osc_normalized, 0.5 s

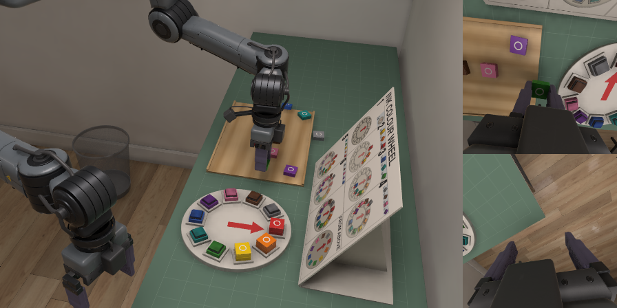R 349 -259 957, 0 0 -100, 0 -100 0, 94. L 351 285 869, 0 0 -100, 25 -97 0, 31. Base. Camera 790 -589 1641, -41 68 -61, 85 53 2

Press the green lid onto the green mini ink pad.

[0.000, 0.000, 0.000, 0.000, 0.000, 0.000, -1.00, 0.103, -0.741, 0.012, 0.007, -0.002, -0.120, 0.57, 0.000, 0.000, 0.000]
